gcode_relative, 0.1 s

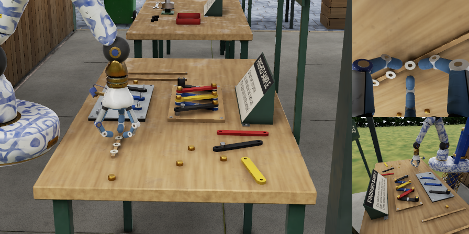R 401 110 878, 0 0 -100, 71 70 0, 34, tips 0 -25 132, 21 13 133, -22 12 133. Base. Camera 1043 -1329 1491, -29 90 -34, 95 31 0

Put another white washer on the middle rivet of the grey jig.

G91 G1 X-0.3 Y0.4 Z-3.5 A0.0 B0.0 C0.0 S33.8
